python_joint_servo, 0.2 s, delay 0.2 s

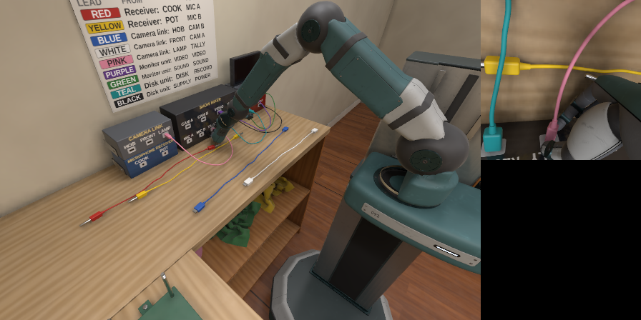R joints 89 50 94 -6 -137, 38 -692 38, -39 -87 -29, 54 3 -84, 9, tips 16 30 124, 16 64 125, 7 44 66. Torso joints 650. Base. Camera 600 -39 540, -59 -52 -62, -66 75 0
arm.servo_j([1.553, 0.866, 1.641, -0.108, -2.395])
arm.gripper.move(0.009)
arm.move_thumb(0.016, 0.030, 0.124)
arm.move_index(0.016, 0.064, 0.125)
arm.move_middle(0.007, 0.044, 0.066)
torso.move(0.650)
base.move(0.000, 0.000, 0.000)

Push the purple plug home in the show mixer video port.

arm.servo_j([1.544, 0.810, 1.728, -0.139, -2.398])
arm.gripper.move(0.012)
arm.move_thumb(0.016, 0.028, 0.124)
arm.move_index(0.015, 0.066, 0.126)
arm.move_middle(0.006, 0.044, 0.072)
